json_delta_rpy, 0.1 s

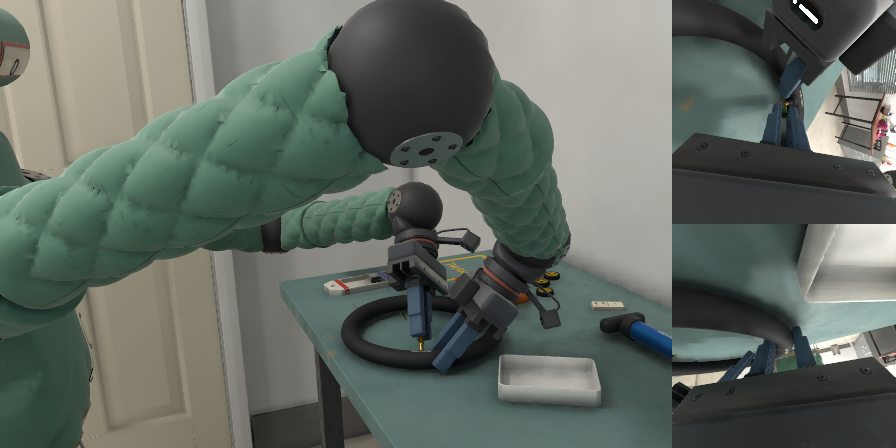R 656 -203 18, -63 14 -77, -22 -98 0, 24. L 650 -149 37, -26 -66 -71, -66 -42 63, 9. Camera 297 -999 426, 26 94 -24, 96 -28 -6

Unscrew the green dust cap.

{"right": {"grip": 0.00}, "left": {"position": {"x": 0.4, "y": -0.4, "z": 0.1}, "rotation": {"roll": 2.8, "pitch": 5.9, "yaw": 6.7}, "grip": 0.00}}
